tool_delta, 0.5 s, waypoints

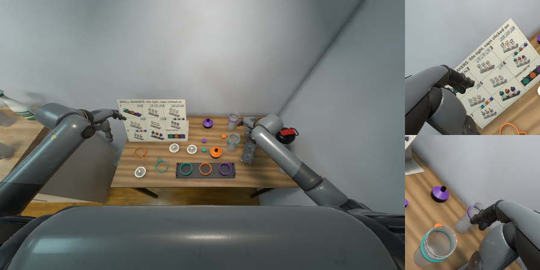R 234 631 414, 1 100 -1, -23 1 97, 94, tips 17 -9 123, 29 101 125, 6 102 125, -13 40 67. L -390 501 349, 0 100 -1, -9 -1 -100, 96, tips 17 13 122, 29 -106 123, 6 -107 125, -18 -107 121. Base. Head 0 58. Camera 1655, 0 85 53, 100 0 0

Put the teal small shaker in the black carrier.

R525517536499500497501t500500500i500501500r500500500 L500500500t500500500i500500500m500500500 B500500500
